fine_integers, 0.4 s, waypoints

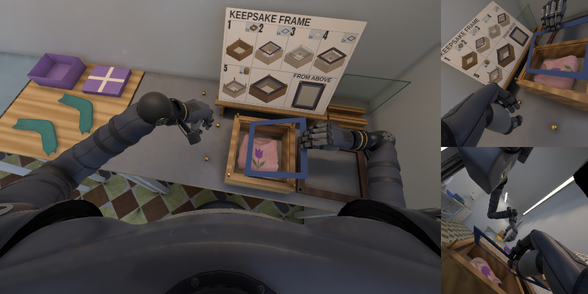R 354 -278 935, 12 79 -61, -1 61 79, 0, tips 16 40 124, 21 54 125, 4 53 124, -12 51 121, -28 51 109. L 407 57 953, 0 0 -100, -71 71 0, 12, tips 15 -33 125, 21 -60 126, 4 -60 125, -13 -61 121, -27 -63 109. Base. Head 0 66. Camera 110 0 1467, 41 0 -91, 0 -100 0
35352,-27834,93498,570,27206,13358,0,1596,4009,12438,2078,5392,12499,433,5295,12416,-1206,5052,12101,-2769,5121,10913,40697,5734,95343,12035,-29013,13,1169,1547,-3349,12456,2096,-6016,12559,398,-6019,12539,-1267,-6057,12136,-2712,-6273,10903,0,0,0,-13,11510

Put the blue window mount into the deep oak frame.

35260,-28516,91638,547,26888,13852,0,1610,5357,11919,2058,4588,12192,456,5025,12288,-1241,4963,12038,-2690,5044,10845,40701,5734,95343,12035,-29013,13,1176,1560,-3337,12460,2122,-6057,12576,426,-5991,12558,-1268,-6052,12138,-2706,-6270,10904,1,1,2,7,11504
